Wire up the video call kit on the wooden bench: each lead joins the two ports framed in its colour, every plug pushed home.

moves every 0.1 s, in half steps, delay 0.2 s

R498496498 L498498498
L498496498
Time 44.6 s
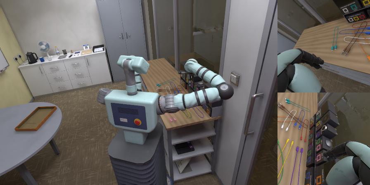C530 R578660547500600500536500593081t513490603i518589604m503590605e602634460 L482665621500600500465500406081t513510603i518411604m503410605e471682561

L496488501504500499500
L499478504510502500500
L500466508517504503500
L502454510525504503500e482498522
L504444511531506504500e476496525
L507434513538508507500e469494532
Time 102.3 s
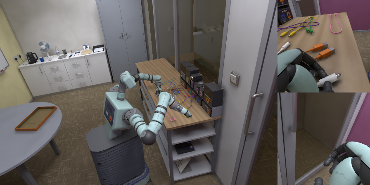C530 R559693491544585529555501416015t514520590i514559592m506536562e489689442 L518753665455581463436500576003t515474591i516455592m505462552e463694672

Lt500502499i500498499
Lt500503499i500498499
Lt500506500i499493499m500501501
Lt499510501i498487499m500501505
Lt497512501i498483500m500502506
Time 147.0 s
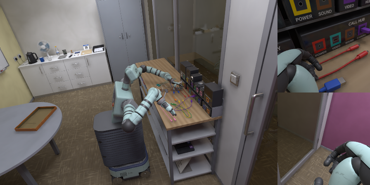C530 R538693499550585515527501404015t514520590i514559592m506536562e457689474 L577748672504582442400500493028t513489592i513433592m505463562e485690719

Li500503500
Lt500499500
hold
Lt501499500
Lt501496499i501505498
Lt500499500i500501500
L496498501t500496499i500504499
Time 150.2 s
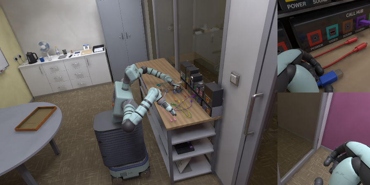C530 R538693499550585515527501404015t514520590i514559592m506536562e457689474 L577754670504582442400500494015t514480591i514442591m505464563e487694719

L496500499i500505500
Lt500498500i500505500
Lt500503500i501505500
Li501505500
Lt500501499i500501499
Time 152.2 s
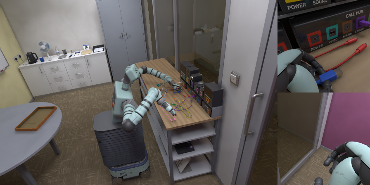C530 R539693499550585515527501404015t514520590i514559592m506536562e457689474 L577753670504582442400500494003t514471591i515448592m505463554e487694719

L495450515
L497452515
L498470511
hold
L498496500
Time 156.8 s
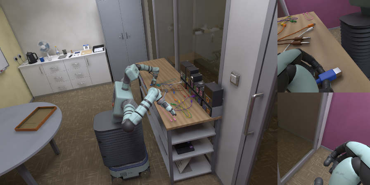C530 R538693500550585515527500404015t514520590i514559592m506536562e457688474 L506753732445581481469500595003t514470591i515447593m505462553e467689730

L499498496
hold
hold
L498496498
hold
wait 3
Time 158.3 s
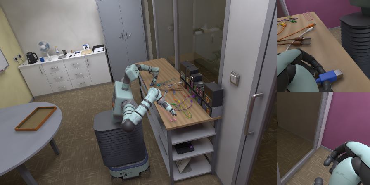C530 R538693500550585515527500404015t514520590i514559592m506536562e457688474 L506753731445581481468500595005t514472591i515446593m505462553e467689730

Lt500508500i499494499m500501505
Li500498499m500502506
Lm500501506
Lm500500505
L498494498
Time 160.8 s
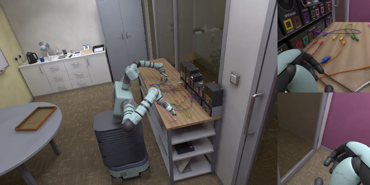C530 R538693500550585515527500404015t514520590i514559592m506536562e457688474 L542730698468580449416501554016t514480591i514441592m505463562e468677726

L567508434504466499500
L565528447504466499500
L558544463504468499500
L541548482502476500500e538512475
L522538498502486498500e529510480
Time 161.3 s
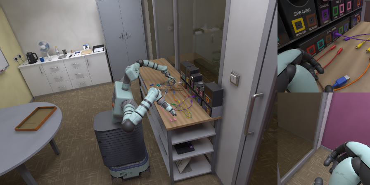C530 R538693499550585515527501404015t514520590i514559592m506536562e457688474 L562735681484581443404499526016t514480591i514441592m505463562e478672718

L507520503502492498500
hold
L496498501
hold
hold
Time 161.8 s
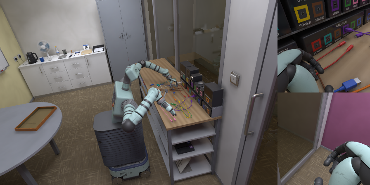C530 R538693499551585515527501404015t514520590i514559592m506536562e457689474 L567741680490581443401500517016t514480591i514441592m505463562e483673714

hold
L498498502
hold
hold
L498498498
L499498494t499506500i499494500
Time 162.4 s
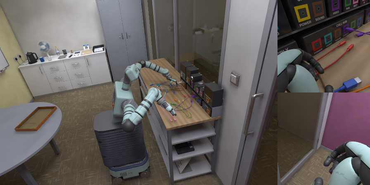C530 R538693499550585515527501404015t514520590i514559592m506536562e457689474 L567742680490581443401500517016t514480591i514441592m505463562e483673714

L500498490500500498500t499511501i499489500
L501500484499500496500t499515507i499484507
L500502480499502496500t499512508i499487508
L502500479499502496500i500492506
L502500479499500494500t500504503
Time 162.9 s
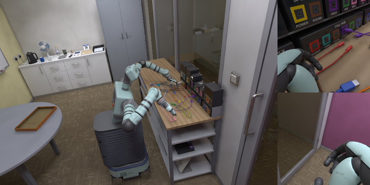C530 R538693499550585515527501404015t514520590i514559592m506536562e457689474 L567742677491582443401501517035t513493595i513427597m505463562e484673714

L502502477e511504492
L502502477499500496500t500501501e513498485
L502500479499500496500e514504489
L503500481499500496500
L502500479499500496500
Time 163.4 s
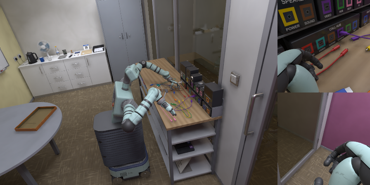C530 R538693499550585515527501404015t514520590i514559592m506536562e457688474 L569743671494581442402505517043t513498600i513422600m505463562e486673712

L502500479499500494500
L500502480
L500502480499500496500e514506489
L502500479499500496500
L502500479499500496500
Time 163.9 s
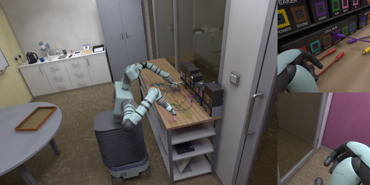C530 R538693500550585515527501404015t514520590i514559592m506536562e457688474 L570745665497581442402509517043t513499600i513422600m505463562e487675712

L502506479499500496500
L501512484499500496500
L500516490e513518495
L497518494498500498500e511516496
L492514500e504514501
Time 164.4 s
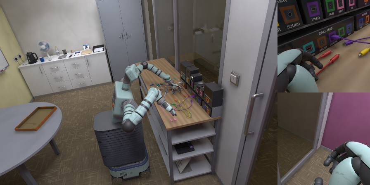C530 R538693499550585515527501404015t514520590i514559592m506536562e457688474 L571747660500581441402512517043t513499600i513422600m505463562e489677711

L489508504e499512506
L485500507
L481500510
L485498515
L486498521
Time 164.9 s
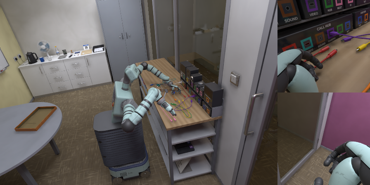C530 R538693499550585515527501404015t514520590i514559592m506536562e457688474 L569750660500581441402513517043t513498600i513422600m505463562e489679712

L485496527t499501499
L486496531
L485496529t499501500
L487496529
L488496523
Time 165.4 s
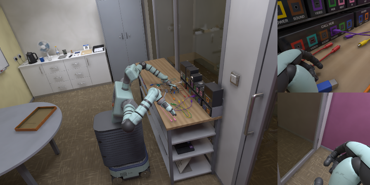C530 R538693499550585515527501404015t514520590i514559592m506536562e457688474 L565750667500581441402513517043t513499599i513422600m505463562e485679716

L491498516
hold
hold
hold
hold
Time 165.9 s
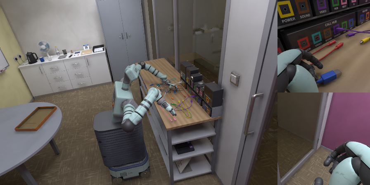C530 R538693499550585515527501404015t514520590i514559592m506536562e457688474 L564750671500581441402513517044t513499600i513422600m505463562e482678718

L498496500t499499499i500502498
L500496500500498502500t500495494i500506494
Lt500495494
L502498498500498502500t500496494i500504494
L502498498501496504500t500496495i500504496
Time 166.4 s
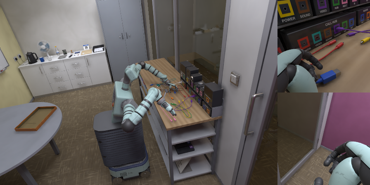C530 R538693500550585515527501404015t514520590i514559592m506536562e457688474 L564750671500581441402512517038t513496597i513427596m505463562e482678717

L502498500t500496497i500504498
L502498498501498504500t500494498i500504499
L502500498501496504500i500504499
L502502498501496504500t501495500i501505500
L502502498501496504500t501496500i501505500
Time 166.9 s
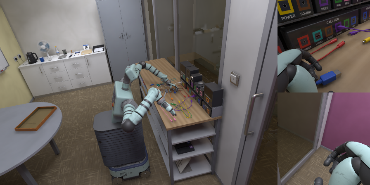C530 R538693500550585515527501404015t514520590i514559592m506536562e457688474 L565751670498581441401508514028t513488591i513433592m505463562e484677715

L502502498501496504500i501505500
L502504498501496504500t500498500i500505500
L502504498501496506500t500498500i500505500
L502504498501496506500t500498500i500505500
L504504497501496504500t501497500i501505500
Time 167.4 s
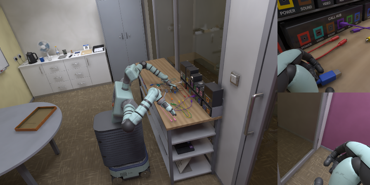C530 R538693499550585515527501404015t514520590i514559592m506536562e457688474 L566753670497581442401504510019t514483591i514441591m505463562e486676713

L502506500501496504500t501496500i501505500
L500502500t501496500i501505500
Lt500496500i500505500
Lt500496499i500505500
Lt500496499i501505500
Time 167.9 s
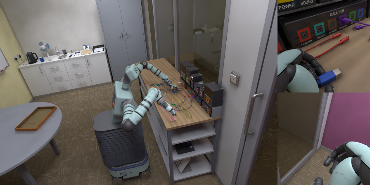C530 R538693499550585515527501404015t514520590i514559592m506536562e457688474 L567754669496582442400500507011t515479591i515448592m505463562e488675711

Lt500496500i501505500
Lt500494498i501506497
Lt502480490i504518487m500500498
L498496500t504470478i507526475m500500497
L498490500t505468474i508528471
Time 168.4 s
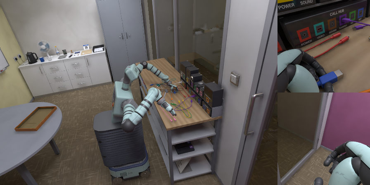C530 R538693499550585515527501404015t514520590i514559592m506536562e457688474 L567754669496582442400500507005t515476591i516452592m505463562e488675711

L498480502t505468474m500500497
L498466509i508529470
L499456514m500500497
L499450516
L499452514
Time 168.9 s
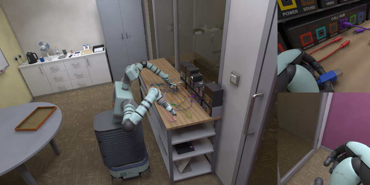C530 R538693499550585515527501404015t514520590i514559592m506536562e457688474 L567749670496581442400500507004t515473591i515450593m505463558e487672710

L498470509i508530469m500500498
hold
hold
Lm500499498
L494496503
L477496517500512500500
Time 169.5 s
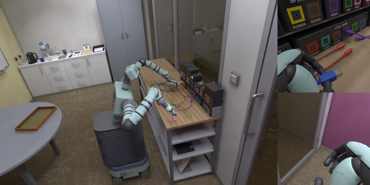C530 R538693499550585515527501404015t514520590i514559592m506536562e457688474 L567742673496581442400500508003t515472591i515450593m505463554e485667709

L455496531500528500500
L437494542500540500500
L424494551500546500500
L421496554500550502500
L421496554500550502500
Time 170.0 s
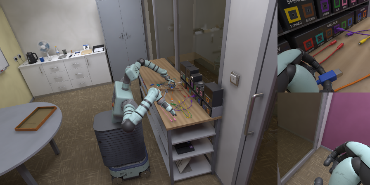C530 R538693499550585515527501404015t514520590i514559592m506536562e457688474 L560741677488582443402500521004t515472591i515450593m505462553e480668714

L423500553498550500500e481532530
L425506553500550500500e486532525
L427510553500550502500e495534519
L428510550500550502500e497536519
L428512552500550502500e500526510
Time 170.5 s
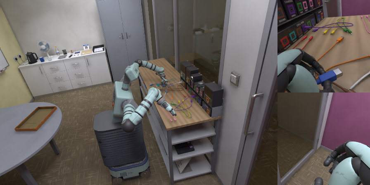C530 R538693500550585515527501404015t514520590i514559592m506536562e457688474 L537742693462582457425501566004t515472591i515450593m505462553e473673722

L432512550500548502500e503520506
L441518542500542502500e502528510
L453524533500532500500
L473530517500518500500
L491528506
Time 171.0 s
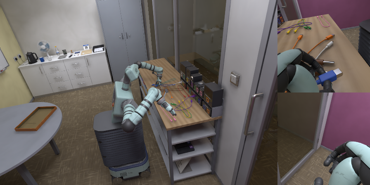C530 R538693500550585515527501404015t514520590i514559592m506536562e457688474 L518746707447582477461500592004t515472591i515450593m505462553e470680726

L498520500
L498512498
L498504498
hold
hold
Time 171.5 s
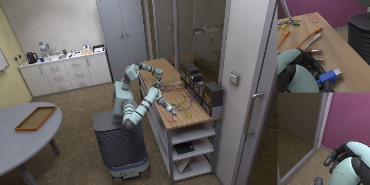C530 R539693500550585515527501404015t514520590i514559592m506536562e457688474 L515753710445581481468500595004t515472591i515450593m505462553e472683727

hold
hold
Lt502482489i504520487
Lt500500499i500501500
Lt500501500i500499500
Lt500502500i500498500
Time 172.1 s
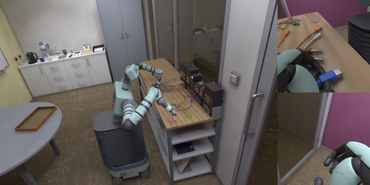C530 R538693500550585515527501404015t514520590i514559592m506536562e457688474 L515754710445581481468500595004t515473591i515450593m505462553e472684726

Lt500502500i500498500
Lt501502500i500497500
Lt500506500i499493499m500501503
Lt499504500i499495499m500500505
Li499497499m500500505
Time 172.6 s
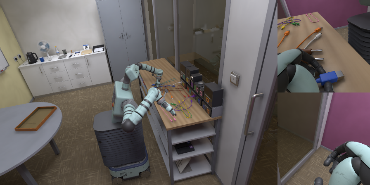C530 R538693500550585515527501404015t514520590i514559592m506536562e457688474 L515754710445581481468500595009t516476591i515447593m505462553e472684726

Lt499500500m500500505
L498496498i500500499m500500504
L498494498t500499500m500501504
L498492500
L498488500
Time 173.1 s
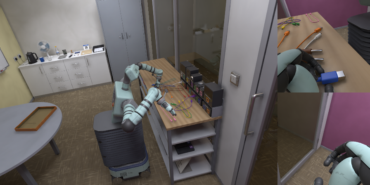C530 R538693500550585515527501404015t514520590i514559592m506536562e457688474 L515753710445582481468500595014t514479591i514442592m505463560e472684726

L498480500
L498468500
L502452500
L509436502
L513422504498498498500
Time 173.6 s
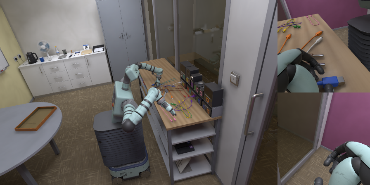C530 R538693500550585515527500404015t514520590i514559592m506536562e457688474 L515748710445582481468500595013t515479591i514443591m505464562e471682727

L512412500493490495500
L511426494488478488500
L517458491480466481500
L520484490475458474500
L522496490474454472500
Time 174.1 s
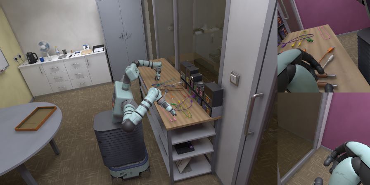C530 R539693499550585515527501404015t514520590i514559592m506536562e457688474 L519730710451583473460506591013t515479591i514442591m505464562e465676727

L524498487477450474500
L526498487480448479500
L528498485481450487500
L530500484479454498500
L532500484478456504500
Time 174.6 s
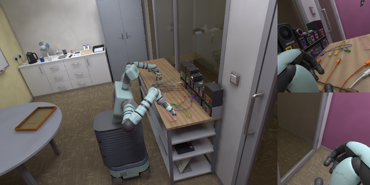C530 R538693500550585515527500404015t514520590i514559592m506536562e457688474 L528728705493580440428538558013t515479591i514442591m505464562e449680733

L533500482481456506500
L533500482481454510500
L537498479482454514500
L540498476485454515500
L544500473487452517500
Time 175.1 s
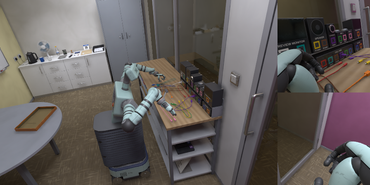C530 R538693500550585515527500404015t514520590i514559592m506536562e457688474 L539728700518567428409540515013t515479591i514442591m505464562e443682735

L548500473492450522500
L551498470497450529500
L553496468504452534500e570428460
L551494470511454537500e584408439
L541496478515462538500e577418435
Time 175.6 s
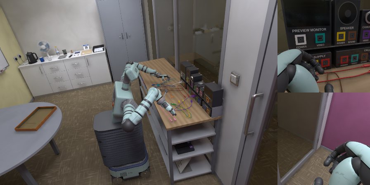C530 R538693500550585515527500404015t514520590i514559592m506536562e457688474 L553728693535567435407519469013t515479591i514442591m505464562e448678733

L528494485513474528500e561444444
L515496491508484519500e540470462
L506496497
hold
hold
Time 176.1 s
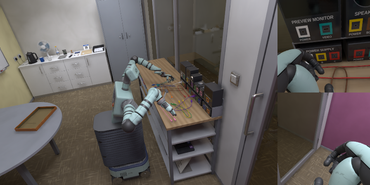C530 R538693499550585515527501404015t514520590i514559592m506536562e457688474 L562728689531581450415499447013t515479591i514442591m505464562e464661719

hold
B501501496
B502506483
B504512465
B506516450
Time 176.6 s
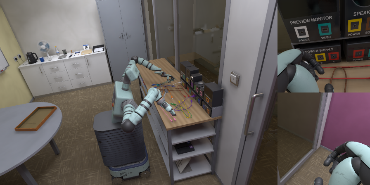C530 R537693498551585514526501403015t514520590i514559592m506536562e457689474 L563728687530581450415500447013t515479591i514442591m505464562e466661719

B507519442
B508520439
B508519441
B506516450
B504511464
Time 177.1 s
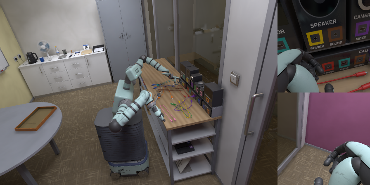C530 R517693486552585504506501400015t514520590i514559592m506536562e435689477 L580728665520581445406500466013t515479591i514442591m505464562e489661716

B502505482
hold
hold
hold
hold
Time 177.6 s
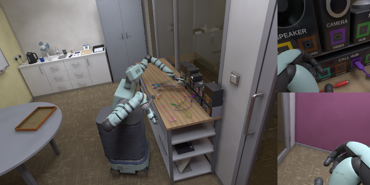C530 R507693481553585499497501400015t514520590i514559592m506536562e422689481 L586728654515581444403500474013t515479591i514442591m505464562e503660712

L496524503e512528510
L497550505e521554523
L497560507e521562525
L495554507500498498500e517552517
L495530505e510534510
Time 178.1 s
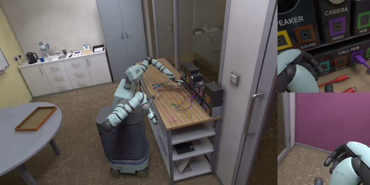C530 R507693481553585499497501400015t514520590i514559592m506536562e422689481 L586734654514581444403499474013t515479591i514442591m505464562e505666715

L498506502
hold
hold
L502506487
L505516475500498500500e524524489
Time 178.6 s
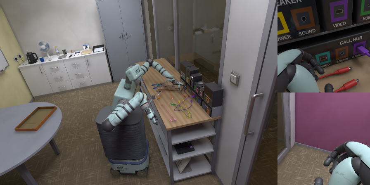C530 R507693481553585499497501400015t514520590i514559592m506536562e422689481 L586742655516581444404500474013t515479591i514442591m505464562e506674718

L506524466e531526482
L507528464500498500500e536522473
L506528468500498500500
L504526477500498500500
L502522487
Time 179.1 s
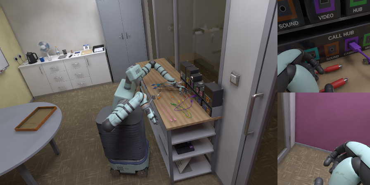C530 R507693481553585499497501400015t514520590i514559592m506536562e422689481 L588748647516581444404500472013t515479591i514442591m505464562e512678714

L499518496
L498510500
L498504502
hold
L498498500
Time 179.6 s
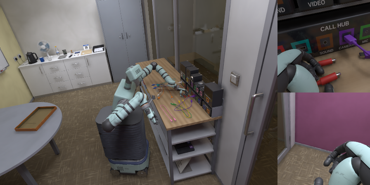C530 R507693481553585499497501400015t514520590i514559592m506536562e422689481 L589754645516581444404500471013t515479591i514442591m505464562e516682712

L498498500
hold
hold
Lt500498499i500503500
L496500501t500495499i501505500
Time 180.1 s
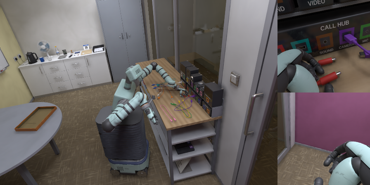C530 R507693481553585499497501400015t514520590i514559592m506536562e422689481 L589754645516581444404500471013t515479591i514442591m505464562e516683712

Lt500496500
Lt500497500i501505500
Li500505500
Lt500498500i500505500
Lt499498500i500505500
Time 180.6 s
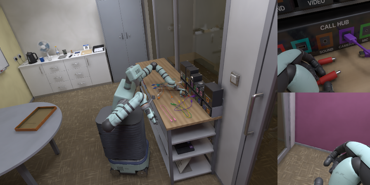C530 R507693481553585499497501400015t514520590i514559592m506536562e422689481 L588754645516581444404500471006t515474590i515448591m505464562e516683712

Lt499502500i500505500
Lt500497498i501503498
L498498500t501487493i502511492m500500498
L496488501t503479488i504516487m500500497
L492476501i503516488
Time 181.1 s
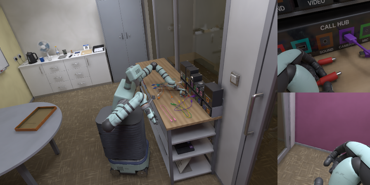C530 R507693481553585499497501400015t514520590i514559592m506536562e422689481 L588754645516581444404500471003t515474590i516453591m506464562e516683712

L480464504t502484492i501514491m500500497
L469454506t502488495i502511495
L463452509t502491496i501509496m500500497
L465456507t502489495i502510495
L478474504t503487493i502513492m500500497
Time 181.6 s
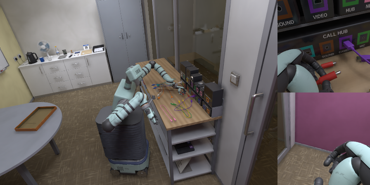C530 R507693481553585499497501400015t514520590i514559592m506536562e422689481 L585747645517581444404500471000t514472589i516454591m506464558e512679715

Li500512492
Lt502490496i501510495m500500498
Lm500499498
L498496500
Lt502490495i500510493
